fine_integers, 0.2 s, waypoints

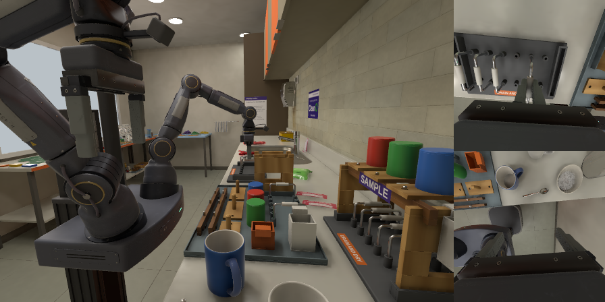R 260 -384 304, 0 0 -100, 0 -100 0, 110. L 436 419 111, 0 0 -100, 0 -100 0, 11. Base. Camera 467 -680 341, -13 98 -18, 99 13 -3
26010,-38400,30389,31414,2,-33,11000,43553,41936,11066,-31414,71,-38,1065,0,0,0

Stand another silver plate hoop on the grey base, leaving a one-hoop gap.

26039,-38355,30401,31413,5,-18,11000,43617,41747,11000,-31420,0,18,0,-26,-6,0
